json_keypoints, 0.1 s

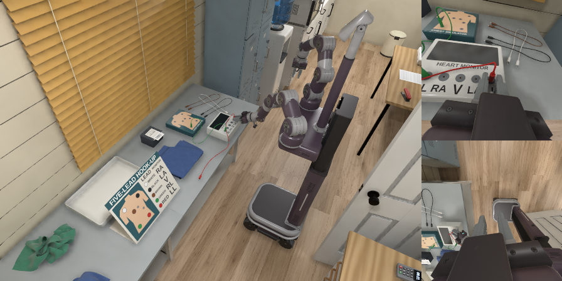R 229 -426 1178, 3 -3 -100, -98 -21 -2, 28. L 523 -115 872, 86 -7 -51, -9 -100 -1, 19. Base. Camera -66 1430 2253, 32 -63 -70, -87 -49 4
{"right": {"points": [225.5, -422.5, 1298.1, 252.4, -421.0, 1178.7, 205.6, -431.0, 1177.7]}, "left": {"points": [420.2, -106.9, 933.0, 521.6, -134.4, 871.8, 524.9, -96.0, 872.3]}, "base": [0.0, 0.0, 0.000]}

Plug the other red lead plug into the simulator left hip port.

{"right": {"points": [225.7, -422.4, 1298.0, 252.5, -421.0, 1178.6, 205.8, -430.9, 1177.6]}, "left": {"points": [400.9, -105.7, 952.6, 502.2, -133.4, 891.3, 505.6, -94.5, 891.8]}, "base": [0.1, -0.1, 0.000]}
